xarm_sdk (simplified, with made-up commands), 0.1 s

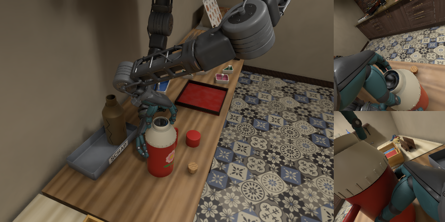R 394 82 107, -2 88 -48, 100 3 1, 96, tips 15 -14 122, 21 103 125, 4 100 126, -12 96 123. L 390 101 250, 2 0 -100, 93 -37 1, 71, tips 15 -4 125, 24 -89 126, 6 -92 126, -10 -42 62. Base. Camera 815 550 802, -55 -55 -63, -72 70 3
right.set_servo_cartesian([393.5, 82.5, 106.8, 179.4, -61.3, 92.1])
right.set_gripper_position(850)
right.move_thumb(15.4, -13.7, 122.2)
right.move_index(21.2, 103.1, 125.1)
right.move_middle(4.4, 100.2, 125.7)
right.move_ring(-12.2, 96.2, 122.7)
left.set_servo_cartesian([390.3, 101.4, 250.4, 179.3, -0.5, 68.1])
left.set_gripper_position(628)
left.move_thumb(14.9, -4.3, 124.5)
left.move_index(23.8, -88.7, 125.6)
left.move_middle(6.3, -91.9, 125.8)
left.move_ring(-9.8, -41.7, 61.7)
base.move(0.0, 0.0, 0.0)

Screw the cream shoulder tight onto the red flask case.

right.set_servo_cartesian([393.1, 82.5, 106.5, 179.1, -61.3, 92.3])
right.set_gripper_position(754)
right.move_thumb(12.6, 33.4, 123.3)
right.move_index(20.8, 70.8, 129.1)
right.move_middle(5.1, 79.4, 124.7)
right.move_ring(-11.5, 90.1, 123.0)
left.set_servo_cartesian([389.8, 102.2, 249.4, 179.0, -0.1, 94.1])
left.set_gripper_position(618)
left.move_thumb(15.2, -3.7, 124.5)
left.move_middle(6.3, -89.6, 125.8)
left.move_ring(-9.8, -41.2, 65.3)
